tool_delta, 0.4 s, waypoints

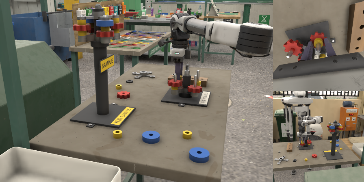R 177 336 1165, 1 100 0, 32 0 95, 35. Base. Camera 1265, 0 33 94, 100 0 0

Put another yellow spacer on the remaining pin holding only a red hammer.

R500500487500500500512 B500500500
